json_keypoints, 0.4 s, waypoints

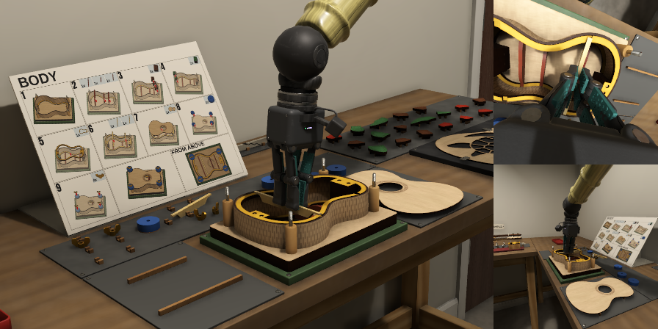R 574 -59 967, 1 14 -99, 23 96 14, 6. Base. Camera -67 938 1437, 56 -76 -33, -81 -58 -4
{"arm": {"points": [572.9, -76.5, 1085.6, 571.5, -71.6, 965.1, 577.3, -46.7, 968.7]}, "base": [0.0, 0.0, 0.000]}

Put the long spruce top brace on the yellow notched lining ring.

{"arm": {"points": [570.8, -77.5, 1084.2, 571.0, -70.3, 964.0, 575.4, -51.0, 966.8]}}
